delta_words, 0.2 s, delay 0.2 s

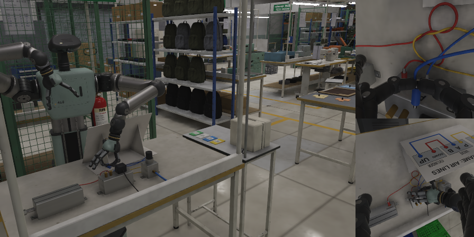R -605 334 1466, 30 94 17, 82 -34 46, 126, tips 0 -75 145, 23 74 147, 0 74 147, -23 74 147. L -386 672 1367, -27 92 -28, 75 38 53, 0, tips 0 13 129, 23 -77 146, 0 -5 131, -23 -77 145. Base. Camera 754, -1 29 96, 100 2 0

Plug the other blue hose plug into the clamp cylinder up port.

R right 0 L left 100 down 2 near 71 tipnear 2 ccw 3 tipleft 3 close 1t500491494i500500500m500514490r500499500 B500500500
